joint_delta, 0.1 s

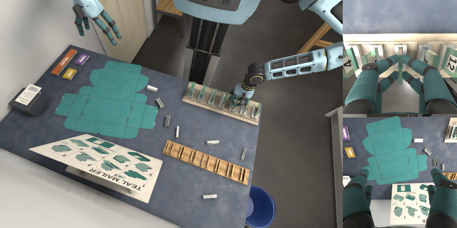R joints 92 93 -79 132 99 -100 -50, 333 -340 410, 0 0 -100, 0 100 0, 112, tips 19 -66 131, 19 66 131, -19 66 131, -19 -66 131. L joints 56 72 -121 130 -149 56 -9, 202 258 84, 0 1 -100, -2 -100 -1, 2, tips 19 9 131, 19 -8 131, -19 -7 131, -19 10 130. Torso joints 882. Base. Camera 736 78 830, -41 -14 -90, -35 94 2

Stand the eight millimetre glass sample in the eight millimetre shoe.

Ri500500500m500500500 L498498500498499499502498t500484492i500526485m500524486r500477488 B500500500
